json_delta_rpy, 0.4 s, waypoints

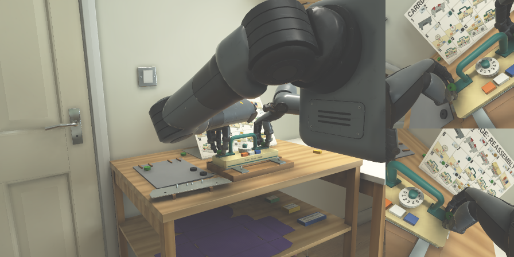R 635 -238 77, -1 -1 -100, 100 -2 -1, 23, tips 17 27 124, 25 65 125, 6 68 124, -13 41 58. L 636 -34 80, 0 0 -100, -100 6 0, 22, tips 18 -27 123, 25 -65 124, 6 -66 124, -13 -41 58. Base. Camera -252 546 356, 87 -46 -18, -47 -88 -4

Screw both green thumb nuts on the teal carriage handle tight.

{"right": {"position": {"x": 0.1, "y": -0.4, "z": 0.1}, "rotation": {"roll": 0.6, "pitch": -0.2, "yaw": 46.6}, "grip": 0.23, "thumb": {"thumb_x": -0.4, "thumb_y": -1.8, "thumb_z": -0.5}, "index": {"index_x": -0.2, "index_y": 0.1, "index_z": 0.0}, "middle": {"middle_x": 0.0, "middle_y": -5.5, "middle_z": 0.0}, "ring": {"ring_x": 0.0, "ring_y": -1.0, "ring_z": 9.0}}, "left": {"position": {"x": 2.0, "y": 0.5, "z": -0.1}, "rotation": {"roll": -0.2, "pitch": -0.9, "yaw": 45.8}, "grip": 0.22, "thumb": {"thumb_x": -1.3, "thumb_y": 1.1, "thumb_z": 0.0}, "index": {"index_x": 0.0, "index_y": 1.0, "index_z": 0.9}, "middle": {"middle_x": 0.0, "middle_y": 3.0, "middle_z": 1.0}, "ring": {"ring_x": 0.0, "ring_y": 1.0, "ring_z": 9.0}}}
